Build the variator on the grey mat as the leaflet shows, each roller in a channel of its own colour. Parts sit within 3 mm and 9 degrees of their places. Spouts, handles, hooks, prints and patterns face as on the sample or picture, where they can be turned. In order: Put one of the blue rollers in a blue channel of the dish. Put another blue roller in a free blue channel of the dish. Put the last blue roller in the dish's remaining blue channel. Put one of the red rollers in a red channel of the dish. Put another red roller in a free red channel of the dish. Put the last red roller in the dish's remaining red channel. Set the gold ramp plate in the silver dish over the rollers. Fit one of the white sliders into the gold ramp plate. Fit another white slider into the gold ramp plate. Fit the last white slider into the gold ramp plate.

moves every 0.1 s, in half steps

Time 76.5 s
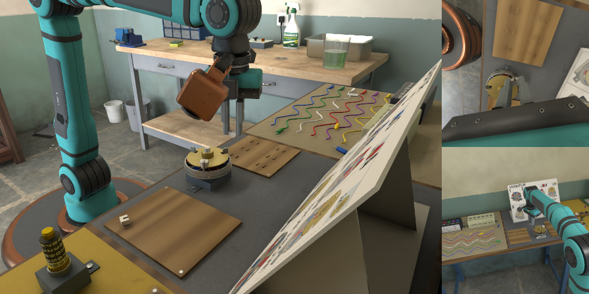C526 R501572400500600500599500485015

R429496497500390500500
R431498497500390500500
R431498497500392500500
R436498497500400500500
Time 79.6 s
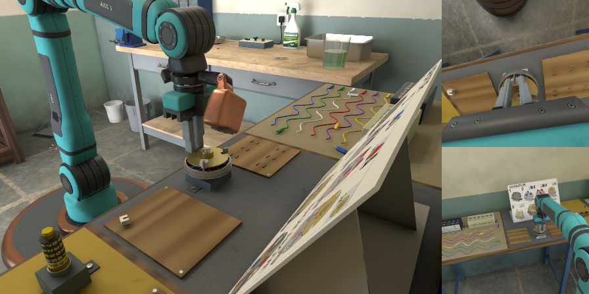C526 R482580398501600499562500578015

R497516501494500492500
R500516500494500494500
R499518502496500494500
hold
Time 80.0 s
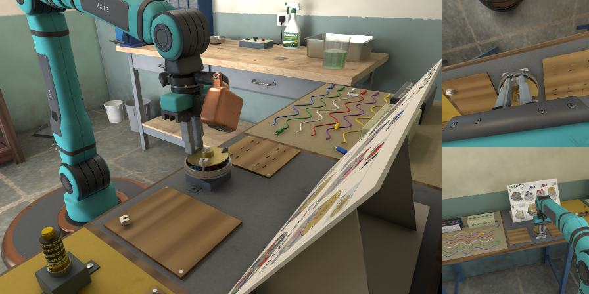C526 R482581398505600496562500578015

hold
R497518501
hold
hold
R497512501
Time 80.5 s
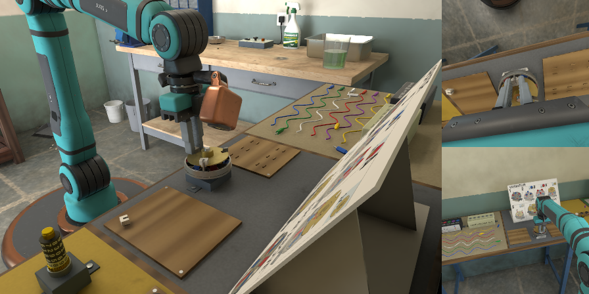C526 R482581398506600495562500578015

R497506501503500503500
R497500501506500508500
R497496501509500511511
R499494502
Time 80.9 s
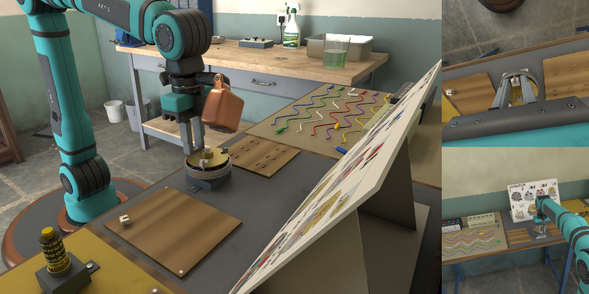C526 R482581398502600498562500578026

R499494502506500506500
hold
hold
hold
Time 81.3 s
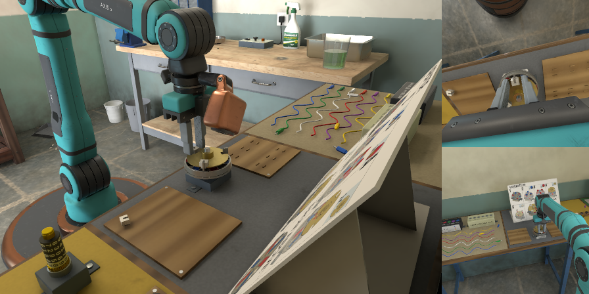C526 R482581398500600500562500578026

hold
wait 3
R497490501
R497478501
R497462501
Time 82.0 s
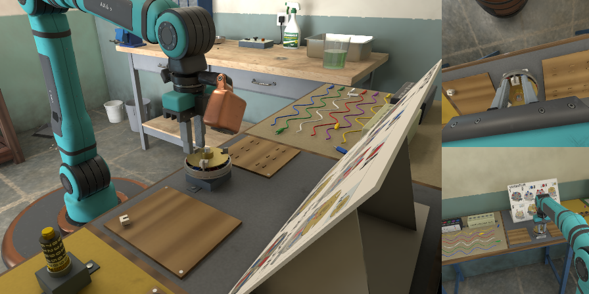C526 R482580398500600500562500578026

R496454499500498500500
R492460487500488500500
R480472472500476500500
R463486443500454500500
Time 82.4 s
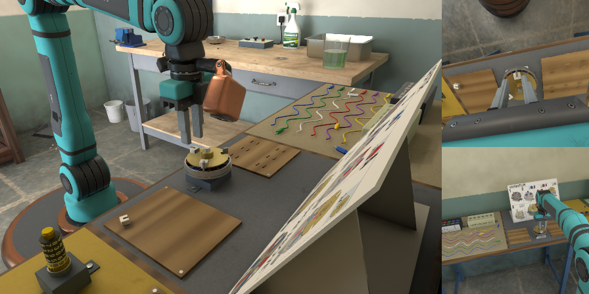C526 R481574397500600500558500581026

R444494417500434500500
R426502390498412499500
R415512373498400499500
R409530365498392499500
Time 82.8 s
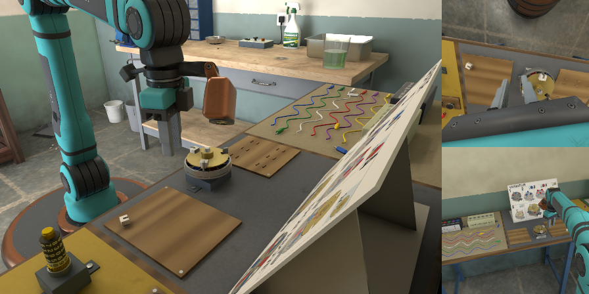C526 R472574382500600500521500598026

R409550365500392500500
R417564378499402502500
R431566400499418502500
R450554430497442501500
